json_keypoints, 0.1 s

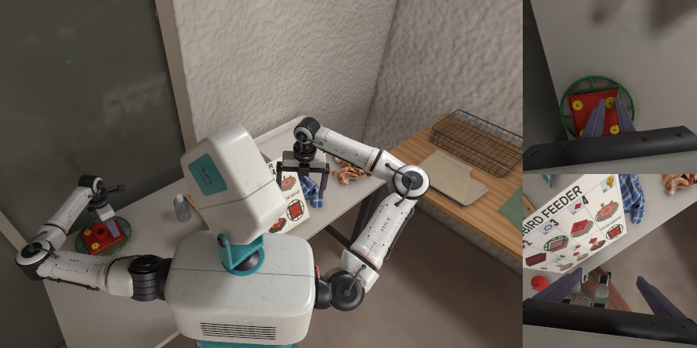R 413 -151 299, 0 0 -100, 0 -100 0, 128. L 391 548 65, 0 0 -100, -73 -68 0, 24. Base. Camera -359 -70 1120, 72 4 -69, 6 -100 0
{"right": {"points": [413.5, -151.5, 418.6, 413.5, -77.4, 298.6, 413.5, -225.4, 298.5]}, "left": {"points": [391.0, 547.9, 185.0, 375.4, 533.2, 65.0, 407.4, 562.8, 65.1]}, "base": [0.0, 0.0, 0.000]}

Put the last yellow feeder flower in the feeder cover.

{"right": {"points": [413.5, -151.5, 418.6, 413.4, -77.5, 298.6, 413.5, -225.5, 298.5]}, "left": {"points": [391.0, 547.9, 182.0, 377.8, 535.4, 62.0, 405.1, 560.6, 62.1]}, "base": [0.1, 0.0, 0.000]}
